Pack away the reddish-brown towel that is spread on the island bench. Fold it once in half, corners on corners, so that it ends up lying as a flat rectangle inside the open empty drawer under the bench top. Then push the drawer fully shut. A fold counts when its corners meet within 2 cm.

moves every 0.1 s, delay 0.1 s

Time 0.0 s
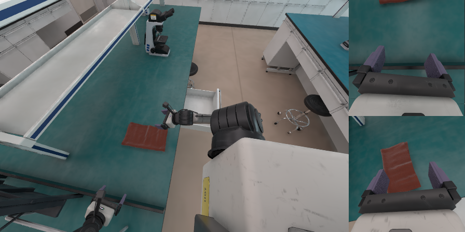C558 R478656339419552527532501595094e597634323 L429666245508574567591522466094e472649148 E420559

hold
R500497500 L500497500
R500490500e500491500 L500490500e500491500
R500482500e500482500 L500482500e500482500
R500479500e500478500 L500478500e500478500
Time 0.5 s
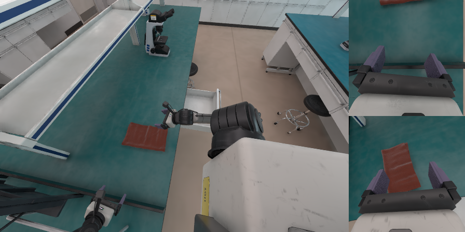C558 R478655339419552527532500595094e597635323 L429665244508574567592522466094e472650148 E420559

R500481500e500480500 L500481500e500480500
R500486500e500484499 L500487500e501484500
L500494500
hold
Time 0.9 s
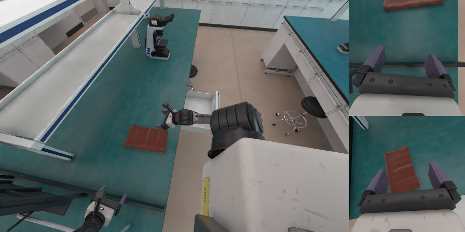C558 R478656339419552527532500595094e597635323 L429666244508574567591522466094e472649148 E420559

hold
hold
hold
L500500500 B500499498
B500496491
